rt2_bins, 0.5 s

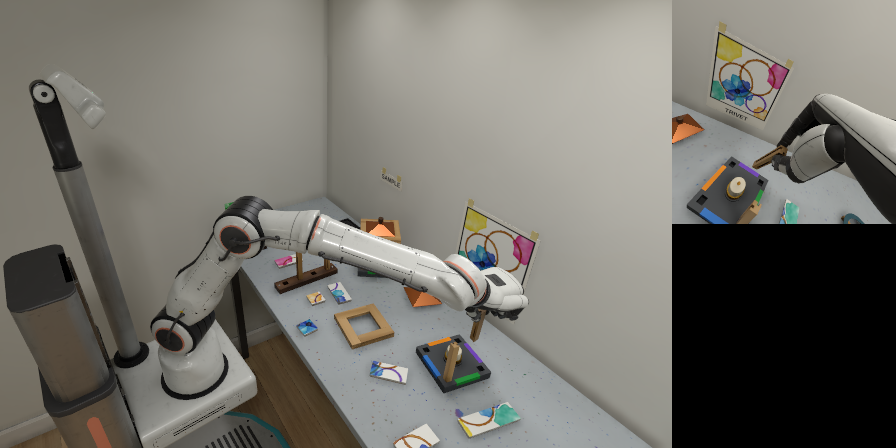R 641 -429 229, 27 15 -95, 96 -16 25, 2, tips 21 48 176, 23 79 178, 9 64 89, -14 61 80, -31 59 72. Base. Camera -94 -799 903, 53 68 -51, 80 -60 2

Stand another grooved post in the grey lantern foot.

0 132 102 85 141 128 95 255 128 128 128 128 128 128 128 128 128 128 128 128 128 128 128 128 128 128
